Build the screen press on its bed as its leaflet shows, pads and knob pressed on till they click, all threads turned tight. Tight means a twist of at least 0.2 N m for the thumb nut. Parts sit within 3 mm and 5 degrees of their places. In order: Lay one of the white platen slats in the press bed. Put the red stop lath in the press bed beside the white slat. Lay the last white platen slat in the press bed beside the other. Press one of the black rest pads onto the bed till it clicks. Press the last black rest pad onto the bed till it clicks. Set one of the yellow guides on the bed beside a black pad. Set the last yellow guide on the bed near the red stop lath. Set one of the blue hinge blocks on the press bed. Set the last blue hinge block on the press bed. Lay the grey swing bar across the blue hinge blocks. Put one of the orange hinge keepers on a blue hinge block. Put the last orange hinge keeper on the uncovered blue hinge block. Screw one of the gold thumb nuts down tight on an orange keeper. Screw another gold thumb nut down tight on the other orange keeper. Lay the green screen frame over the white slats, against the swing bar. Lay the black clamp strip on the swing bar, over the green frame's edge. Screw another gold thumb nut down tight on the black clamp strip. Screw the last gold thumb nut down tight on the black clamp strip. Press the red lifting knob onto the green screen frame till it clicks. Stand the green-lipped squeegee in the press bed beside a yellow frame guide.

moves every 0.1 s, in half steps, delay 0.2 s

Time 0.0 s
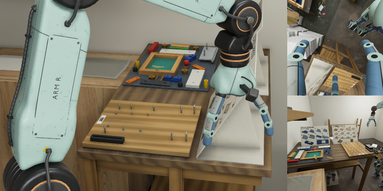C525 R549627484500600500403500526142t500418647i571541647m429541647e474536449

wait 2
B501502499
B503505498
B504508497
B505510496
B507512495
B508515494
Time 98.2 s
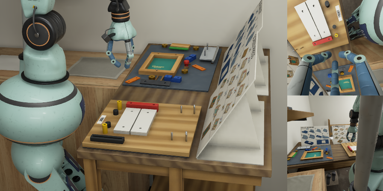C525 R485645633503600499449502586023t500481646i517510647m483509647e420523644

B522506561
B519505552
B514504540
B508502524
R498498499500500500500
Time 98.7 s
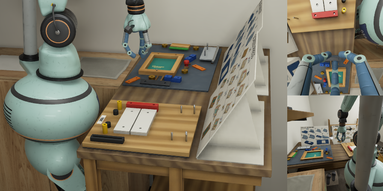C525 R497645656502600500429502570023t500481646i517510647m483509647e432523652

hold
hold
hold
hold
R511510513500512500500t500492501i508504500m492505500
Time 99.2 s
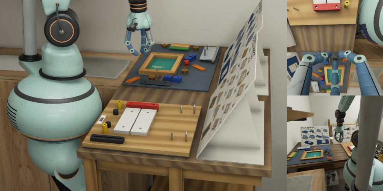C525 R497645659502600500427502569023t500481646i517510647m483509647e432523652

R524522525500528500500t500491501
R541536542502544501500t500493500
R555548557502558501500
R565558568503570500500i501501500
R570562574503580500500
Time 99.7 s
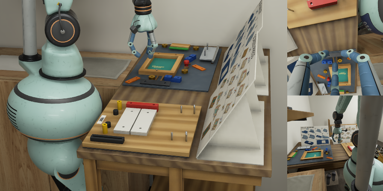C525 R502650664502600499442501582038t500473647i523513647m477513647e442524654

R573564577503582500500
R568562573503578500500
R558558563503566500500
R547554548503552500500
R527546527501530498500
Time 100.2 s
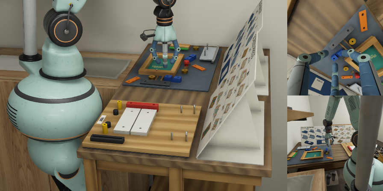C525 R521666683500600499510501599040t500472646i524514647m476514647e471534665

R512536511501512498500
R502520504501504498500
hold
R500500500
hold
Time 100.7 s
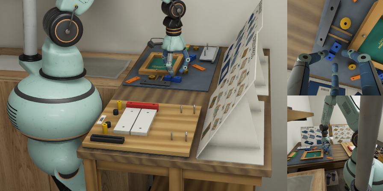C525 R527678691500600500536500593040t500472646i524514647m476514647e483542672

R500502500
R498510499
R497520498
R498524499
R500524500
R500516500
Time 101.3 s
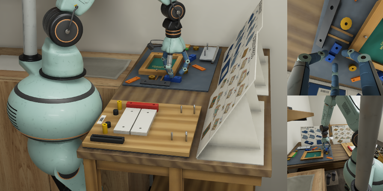C525 R527681690500600500536500593040t500472646i524514647m476514647e485544673

hold
hold
Rt500505502i497498500m503498500
Rt500504502
Rt500504502
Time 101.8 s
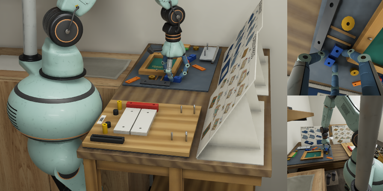C525 R527683690500600500536500593039t500473647i524514647m476514647e486545673

Rt500506501
Rt500507500
Rt500508499
Rt500510497
Rt500512496m501499499
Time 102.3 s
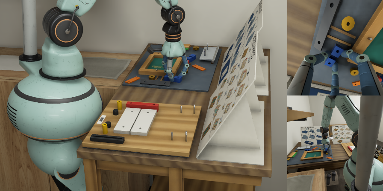C525 R527683690500600500536500593032t500479649i522513647m478513647e486545673

Rt500514494i499497499m501497498
Rt500515493i499495498m501495498
Rt500515493i499493498m501492498
Rt500514493i499492498m502491498
R500498500
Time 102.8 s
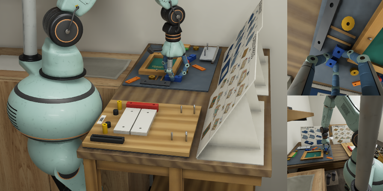C525 R527683690500600500535500593029t500485647i521515646m478515646e486545673

R500492500
R500484500i500498500m500497500
R500478500t500508497i500497501m501496501
R498474499i500495501m501493501
R500472500t500507497i499492501m501491500
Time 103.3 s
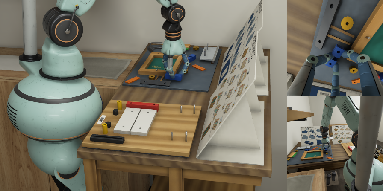C525 R527680690501600500536500593027t500488646i521515647m478516647e484544672

R500474500i498491499m503491498
R500486500i498491498m502491498
hold
R500500500
hold
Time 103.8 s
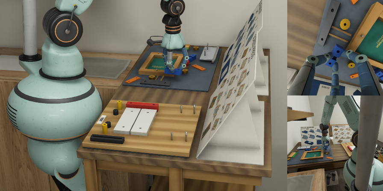C525 R527675690501600500536500593027t500486647i521513648m478513648e481541671

R500496500
R500482500
R500466497
R502450480
R504446456502498501500
R509462425500496503500
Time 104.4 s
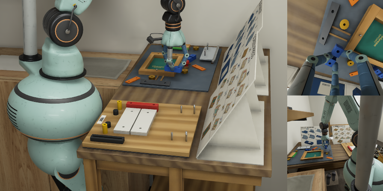C525 R527670690501600500535500594026t500486647i521513648m478513648e476537668

R513484396499494502500
R515498386498494499500
R515500383498494499500
R513500382497494500500
R513502382497494500500
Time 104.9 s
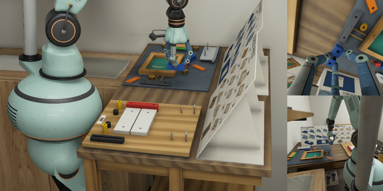C525 R530663665500600501531499595026t500486647i521513648m478513648e474534657

R513502382497494500500
R515500383497494500500
R515500383498492499500
R514502387498492499500
R511510402
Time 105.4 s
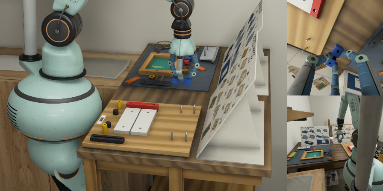C525 R534663633500600500525500597026t500486647i521513648m478513648e478536644

R508520423497496500500
R507528456
R503530482
R501520496
hold
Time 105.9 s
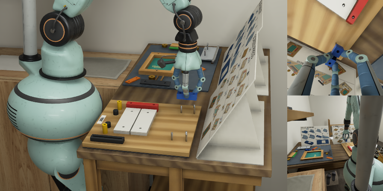C525 R536668613500600500521500598026t500486647i521513648m478513648e483540636

hold
hold
R500508503
R502514504501500498500
R502516501
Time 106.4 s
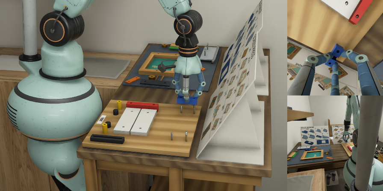C525 R536670612500600499521501598026t500486647i521513648m478513648e484541636

R500518500
R500522500
R500528500
R500530500
R500526500
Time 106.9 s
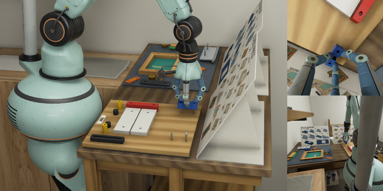C525 R536676613500600500521500598026t500486647i521513648m478513648e488544634

R500514500
R500504500
hold
hold
Rt500505498i500500499m500500499
Rt500499500i499500500m501500500
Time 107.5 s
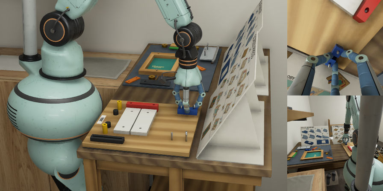C525 R536680613501600500521500598026t500486647i521513648m478513648e490546634

Rt500498500i502501500m498501500
Rt500495500i504501500m496501500
Rt500485499i509504499m491504499
Rt500483499i506503499m494503499
Rt500482500i501500499m499500499
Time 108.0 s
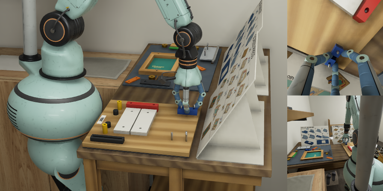C525 R536680613501600500521500598032t500484647i523514648m476514648e490546634

Rt500494500m503498500
Rt500501501m503498500
Rt500504501
Rt500503500i499499500
hold
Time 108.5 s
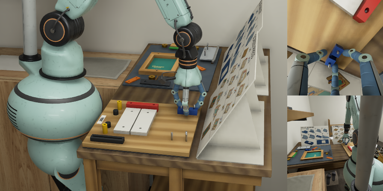C525 R536680613501600500521500598045t500469647i526515647m474515647e490546634

hold
R500482500t500502500i498499500m503498499
R502460501t500506498i493496497m508495497
R500438507500502500500t500502499i497498499m504498499
R501428520500508500500t500506498i492495497m508495497
R505444558500524500500t500500501i499500500m501500500
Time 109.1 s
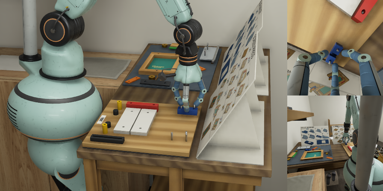C525 R536675613501600500521500598038t500473646i523514646m477513646e487543635

R510470596502540501500t500505499i494496498m506496498
R512490614502550501500t500497501i504502502m495503502
R512498621502552501500
R512500621502552501500
R512500621500552500500t500499501
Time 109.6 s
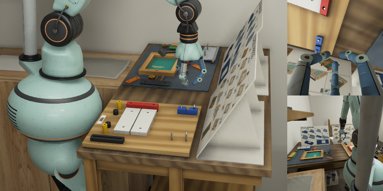C525 R538663635500600500552500586029t500476645i519511645m481511645e480537648

R512502621501552498500
R512502624503554500500
R513502623503552500500
R513502623503552500500
R512502621503552500500
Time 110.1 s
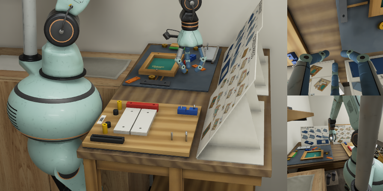C525 R541663665500600499584500555036t500474647i522513646m478513646e481538658

R511500623503554500500
R512500621503552500500
R513500623503552500500
R513502623502554501500
R512502621502554501500
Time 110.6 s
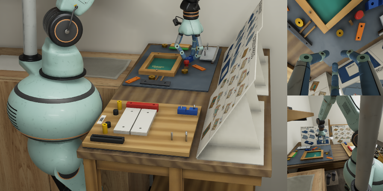C525 R545663701500600500600500504036t500474647i522513646m477513646e485545675

R512502621501552498500
R511502619501550498500
R510512600503544500500
R509524580503536500500
R506532546501522498500
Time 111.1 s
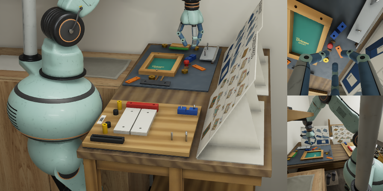C525 R548664734500600499590500456036t500474647i522513646m477513646e489557691

R502532518
R500520503
hold
hold
R500500500
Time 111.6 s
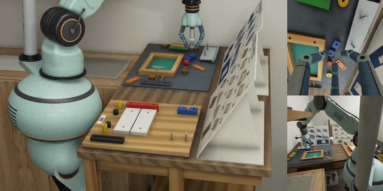C525 R549670743500600500583500445036t500474647i522513646m477513646e491563696

R500502500
R498510499
R498520499502500501500
R500526500
R500530500
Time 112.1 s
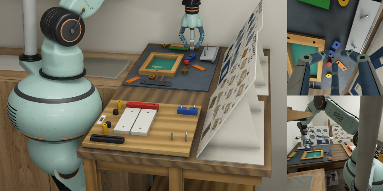C525 R549672743500600500583500445036t500474647i522513646m477513646e492563696

R500532500
R500534500
R500532500
R500526500
R500514500
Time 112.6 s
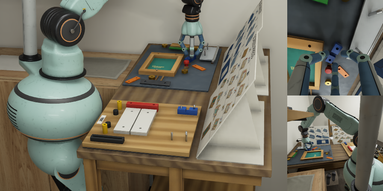C525 R549681743500600501583501445036t500474647i522513646m477513646e494568697

hold
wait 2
Rt500504501i499500500m501499500
hold
Rt500504501
Rt500505501
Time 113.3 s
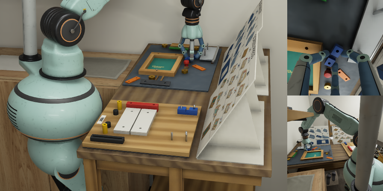C525 R549683743500600501583501445034t500476647i522513646m478513646e495569698

Rt500505500
Rt500505501
Rt500506501i500499501m501499501
Rt500507499i500498501m502499500
Rt500511496i500497501m503498500
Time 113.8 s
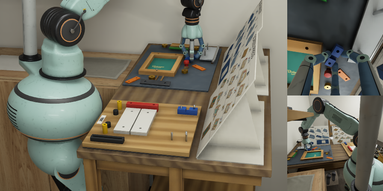C525 R549683743500600501583501445031t500480649i521513646m478513646e495569698

Rt500515493i500496500m503497499
Rt500515493i500495499m502494499
hold
hold
R500492500t500507497i499498499m499495499
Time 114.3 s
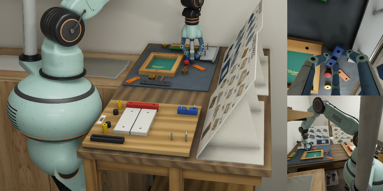C525 R549683743500600501583501445029t500484648i522514648m479515647e495569698

R500482500t500510495i499497498m498493498
R500474500t500513493i499495498
R500468500t500514493i500493498
R500458500t500514492i499492498m501492498
R500450500i498491499m503491499
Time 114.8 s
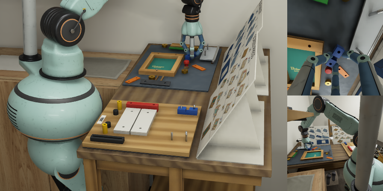C525 R549679743500600501583501445028t500486647i521515646m478515646e494567697

R500454500
R500466500
R500484500
hold
R500500500
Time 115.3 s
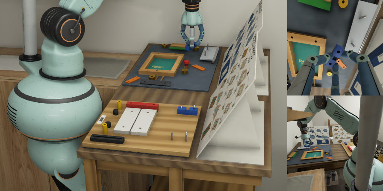C525 R549668743500600501583500445027t500487646i521514647m478514647e491562695

hold
R500498500
R499484494
R499470484500496500500
R495474459500488500500
R492484433500478500500
R488492406500470500500
